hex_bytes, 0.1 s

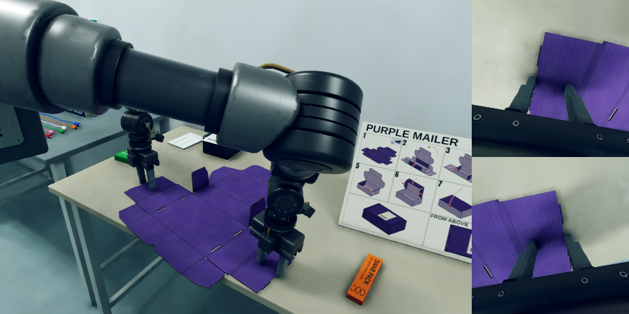R 93 552 540, -6 100 6, 73 9 -68, 45. L -281 552 890, 6 100 -6, 73 -8 -68, 46. Base. Camera 567, 1 45 89, 100 -2 0

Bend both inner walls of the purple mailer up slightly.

7FF7F57EB8008008009A280B8027E880080080099A800800800
